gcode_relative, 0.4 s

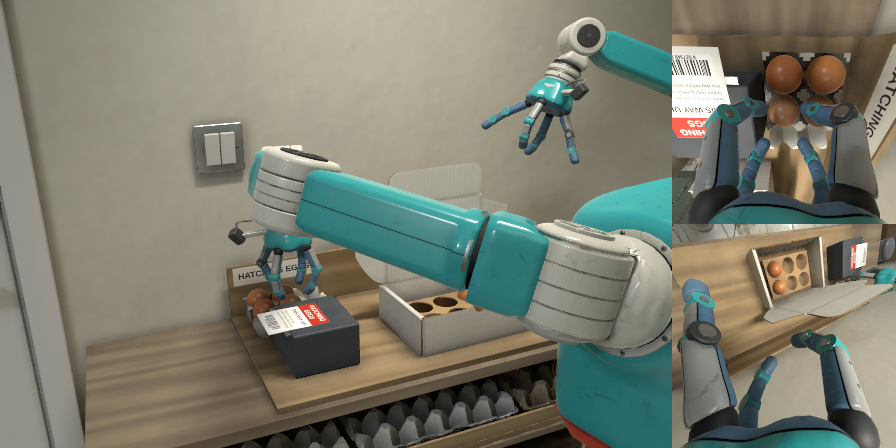R 489 -131 1169, 6 49 -87, 91 33 25, 126, tips 0 -90 114, 20 0 123, 0 92 112, -20 0 123. L 585 324 962, 1 -1 -100, 79 61 0, 52, tips 0 33 123, 32 0 123, 0 -33 123, -32 0 122. Camera -304 722 1387, 83 -46 -31, -49 -87 -3

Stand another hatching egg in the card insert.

T1 G91 G1 X-0.1 Y0.0 Z0.0
T2 G91 G1 X-0.1 Y-0.6 Z-3.4 A0.2 B0.2 C-0.3 S52.0
